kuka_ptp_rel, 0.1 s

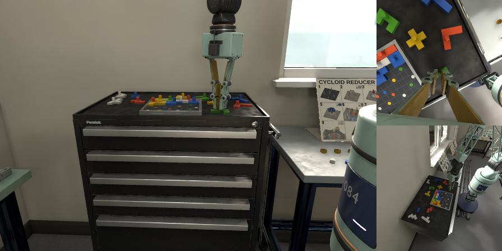R joints 52 32 130 0 18 75, 380 -449 36, 0 0 -100, -80 60 0, 11. Torso joints 217. Base. Camera 454 425 232, 5 -95 -31, -100 -5 0

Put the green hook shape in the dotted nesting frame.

PTP_REL {A1 0.00, A2 -1.13, A3 -0.08, A4 -0.03, A5 1.15, A6 0.04}
GRIP(0.0)
